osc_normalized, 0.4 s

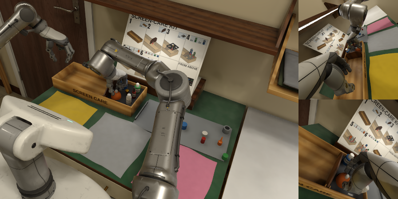R 657 150 86, 0 0 -100, 98 -18 0, 27, tips 15 29 134, 26 72 135, 7 72 135, -11 44 71. L 621 411 190, -1 0 -100, -50 86 0, 35, tips 14 -25 134, 25 -76 135, 7 -76 135, -11 -43 71. Base. Camera -114 -281 800, 72 24 -65, 39 -92 9

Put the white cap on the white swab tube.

[0.001, 0.001, 0.165, 0.000, 0.000, 0.000, 0.48, 0.000, 0.000, 0.000, 0.000, 0.000, 0.000, 0.000, 0.000, 0.000, 0.000, 0.000, 0.000, 0.000, 0.000, 0.000, 0.000, 0.000, 0.000, 0.32, 0.000, 0.000, 0.000, 0.000, 0.000, 0.000, 0.000, 0.000, 0.000, 0.000, 0.000, 0.000, 0.000, 0.000, 0.000]
